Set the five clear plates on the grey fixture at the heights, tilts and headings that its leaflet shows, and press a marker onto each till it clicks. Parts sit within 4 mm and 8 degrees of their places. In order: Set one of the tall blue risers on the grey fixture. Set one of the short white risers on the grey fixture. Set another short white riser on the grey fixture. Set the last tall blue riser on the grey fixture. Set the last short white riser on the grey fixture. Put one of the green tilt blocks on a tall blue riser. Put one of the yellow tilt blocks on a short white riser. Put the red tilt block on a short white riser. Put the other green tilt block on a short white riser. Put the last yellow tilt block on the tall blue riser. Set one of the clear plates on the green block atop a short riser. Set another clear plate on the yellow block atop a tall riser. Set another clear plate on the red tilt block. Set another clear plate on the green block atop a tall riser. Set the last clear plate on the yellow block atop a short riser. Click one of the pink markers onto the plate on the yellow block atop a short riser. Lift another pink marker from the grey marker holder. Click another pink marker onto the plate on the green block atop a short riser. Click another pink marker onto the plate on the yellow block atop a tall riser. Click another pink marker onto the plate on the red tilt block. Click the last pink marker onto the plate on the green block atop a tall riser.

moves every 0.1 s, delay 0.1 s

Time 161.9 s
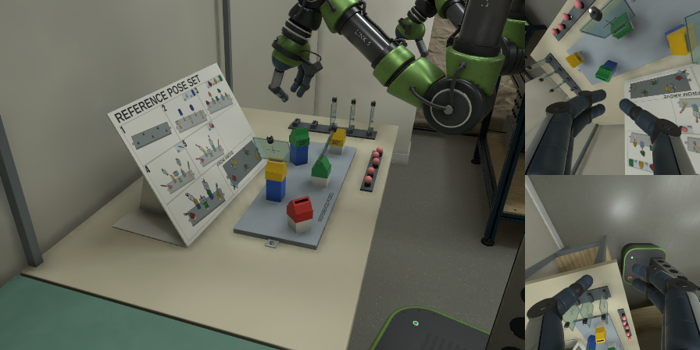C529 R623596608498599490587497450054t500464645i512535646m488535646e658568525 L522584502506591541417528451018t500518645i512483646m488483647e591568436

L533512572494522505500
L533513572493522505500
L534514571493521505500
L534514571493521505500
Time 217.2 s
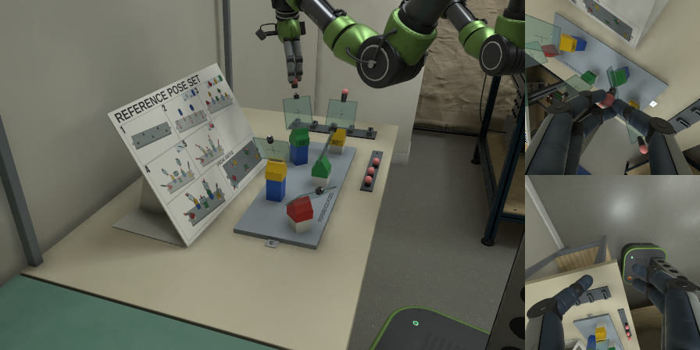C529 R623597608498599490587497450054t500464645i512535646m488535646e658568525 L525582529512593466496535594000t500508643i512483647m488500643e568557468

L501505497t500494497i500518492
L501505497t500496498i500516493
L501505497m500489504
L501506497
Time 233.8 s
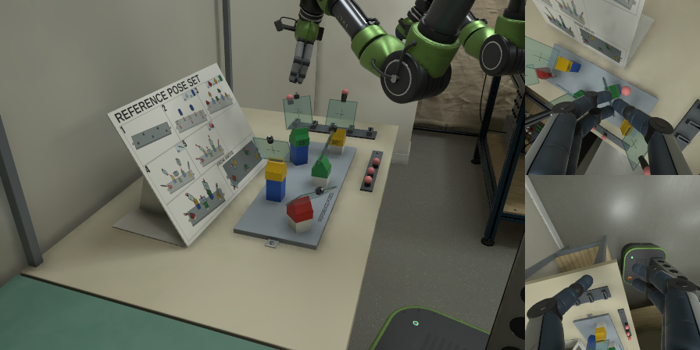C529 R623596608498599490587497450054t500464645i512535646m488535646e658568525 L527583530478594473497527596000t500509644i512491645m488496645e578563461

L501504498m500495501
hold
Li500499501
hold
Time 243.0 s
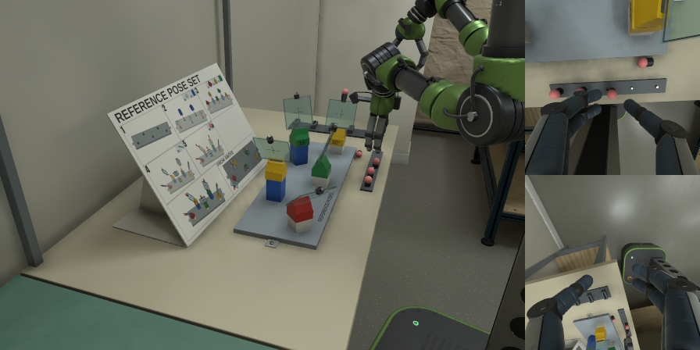C529 R623596608498599490587497450054t500464645i512535646m488535646e658568525 L580624515499600500550501587030t500524645i512477647m488477647e599567418

hold
hold
hold
L500507499
L500515499t500496500i500503500m500503500
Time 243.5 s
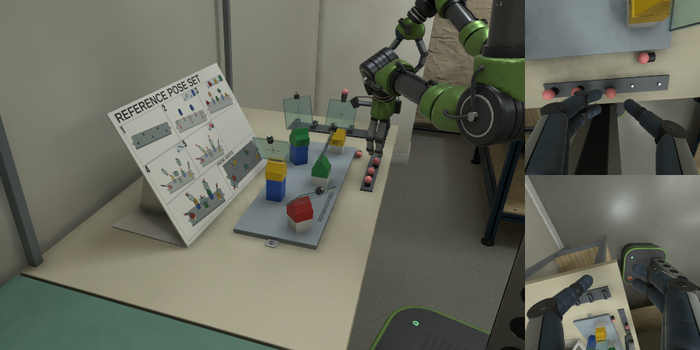C529 R623596608498599490587497450054t500464645i512535646m488535646e658568525 L581626514500600500550500586030t500524645i512477647m488477647e600567418

L500521499t500495499i500505499m500505499
L500521499t500498500i500503500m500503500
L500514499t500494498i500506498m500505498
Lt500487496i500510497m500510497
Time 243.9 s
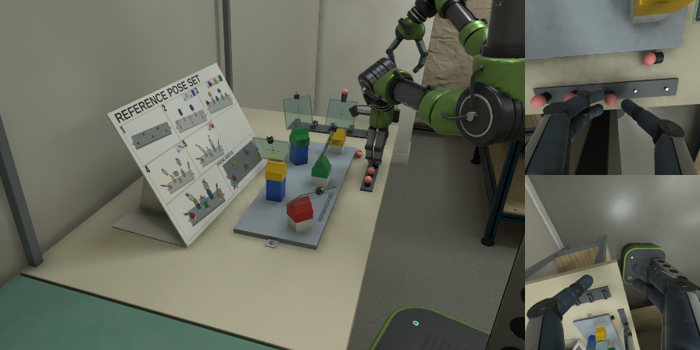C529 R623596608498599490587497450054t500464645i512535646m488535646e658568525 L581632514500600500550500586023t500521645i512481646m488481646e599567418

Lt500500501i500499500m500499500
Lt500501502i500501502m500500502
Lt500501501i500500501m500500501
Lt500485494i500512496m500511496
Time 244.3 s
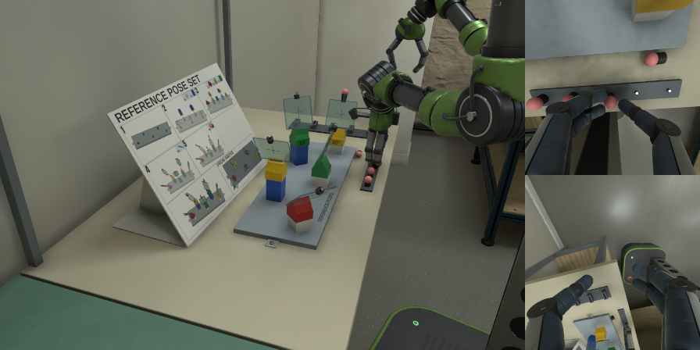C529 R623596608498599490587497450054t500464645i512535646m488535646e658568525 L581633514500600500550500586017t500517645i512484646m488483646e599567418

L501500499500501500500t500473486i500521491m500522491
Lt500503502i500499501m500499501
Lt500494498i500506498m500508498
Lt500483492i500515494m500517493
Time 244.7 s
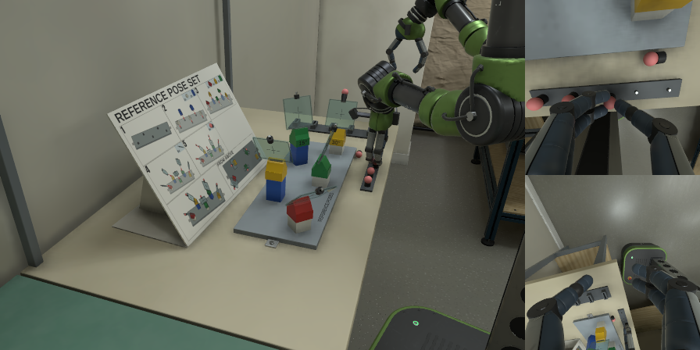C529 R623596608498599490587497450054t500464645i512535646m488535646e658568525 L581633514500600500551500586008t500512644i512488645m488486646e599567418

Lt500474484i500521490m500522489
L500500499
Lt500475485i500520490m500522489
Lt500476486
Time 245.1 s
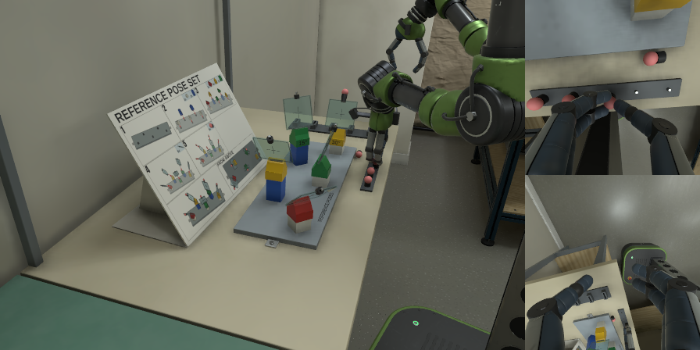C529 R623596608498599490587497450054t500464645i512535646m488535646e658568525 L581633514500600500551500586004t500510642i512490645m488488645e599567418

Lt500476487
hold
hold
L499489498501501501500
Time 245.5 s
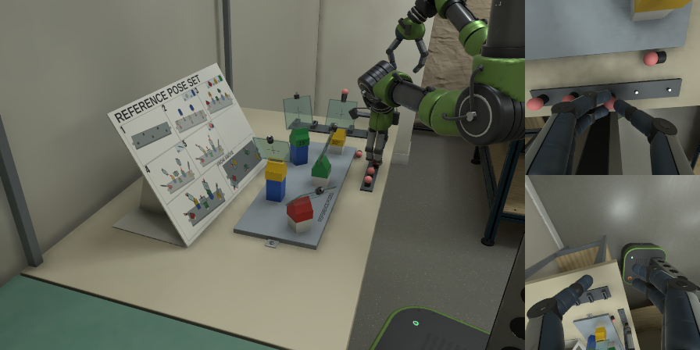C529 R623596608498599490587497450054t500464645i512535646m488535646e658568525 L581633514500600500551500586004t500510642i512490645m488488645e599567418

L496476495501502502500
L489458487501506505500
L482446478500509507500
L474439469500511510500
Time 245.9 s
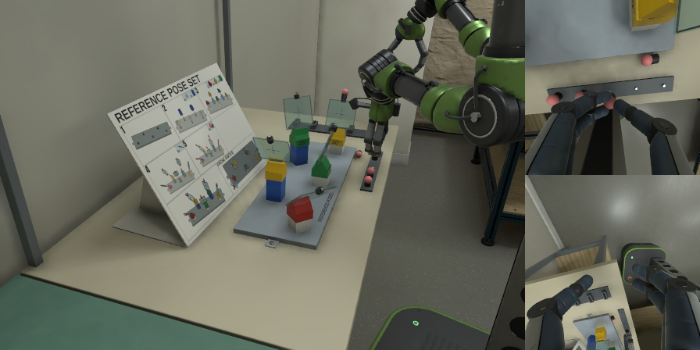C529 R623597608498599490587497450054t500464645i512535646m488535646e658568525 L578624512497600501555501584004t500510642i512490645m488488645e600566417

L469436464500511511500
L465437460500511512500
L462439458499511513500
L459445456498511514500
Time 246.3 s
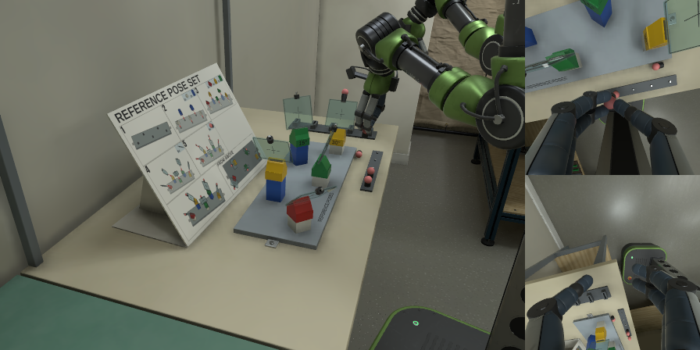C529 R623596608498599490587497450054t500464645i512535646m488535646e658568525 L567603501485599503564507576004t500510642i512490645m488488645e605565412

L457454458498512515500
L462471465498511513500
L470487475498509510500
L482497485498505506500
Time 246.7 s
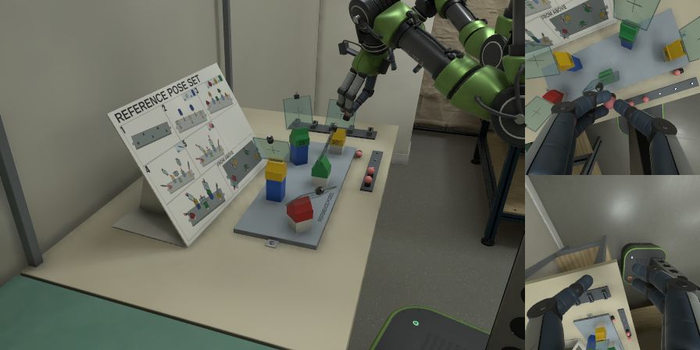C529 R623596608498599490587497450054t500464645i512535646m488535646e658568525 L553589489470595506572518567004t500510642i512490645m488488645e611565414

L491500493
hold
L499500499499500501500
hold
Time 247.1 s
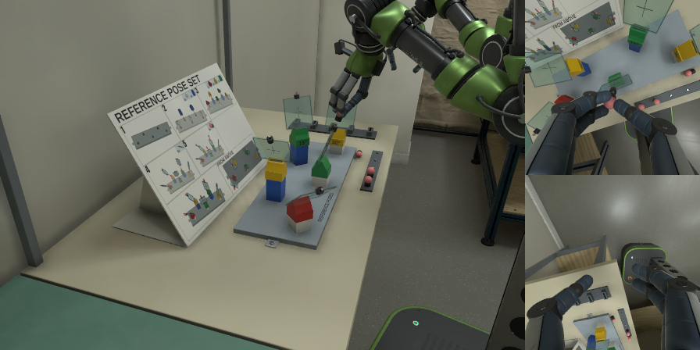C529 R623596608498599490587497450054t500464645i512535646m488535646e658568525 L550589486467594505573522565004t500510642i512490645m488488645e612565415

hold
hold
L500502500
L500505500
L500506500
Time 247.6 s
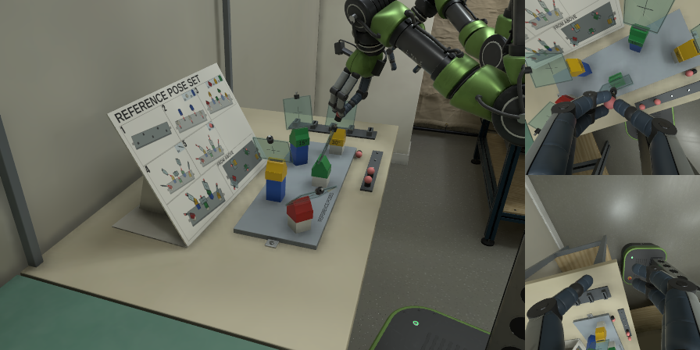C529 R623596608498599490587497450054t500464645i512535646m488535646e658568525 L550589486466594505573523565004t500510642i512490645m488488645e612565415

L499506500t500477487m500523488
L499505500
L499505500
L499506500
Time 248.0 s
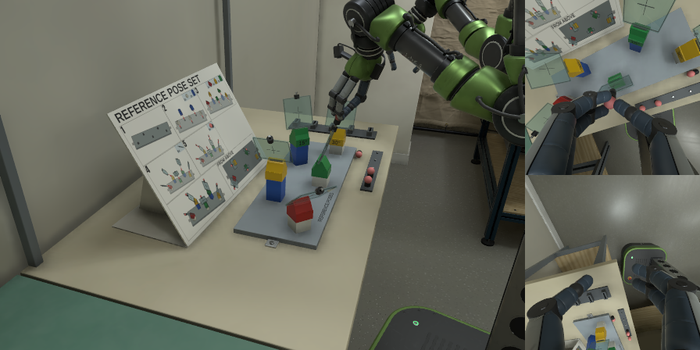C529 R623596608498599490587497450054t500464645i512535646m488535646e658568525 L549591487466594505573523565004t500510642i512490645m488488645e612565415

L499506500
hold
hold
hold
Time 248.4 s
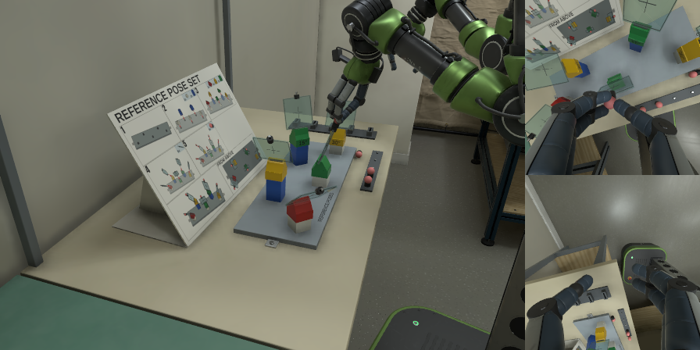C529 R623596608498599490587497450054t500464645i512535646m488535646e658568525 L549593487467594505573523565004t500510642i512490645m488488645e612565415

L499504499
L498506500
L498509500
L497511500
hold
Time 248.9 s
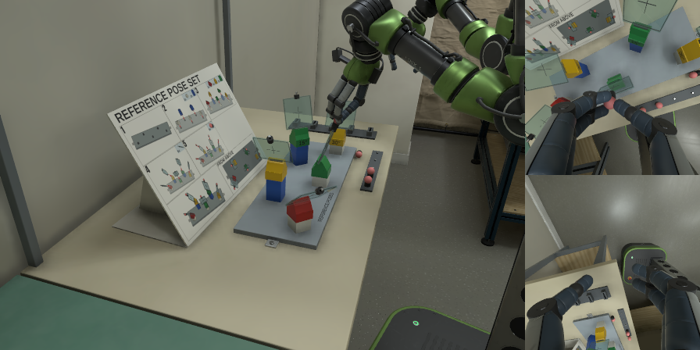C529 R623596608498599490587497450054t500464645i512535646m488535646e658568525 L549593487466594505573523565004t500510642i512490645m488488645e612565415

Lt500476486m500522490
L498505499
L499501498
L500497498
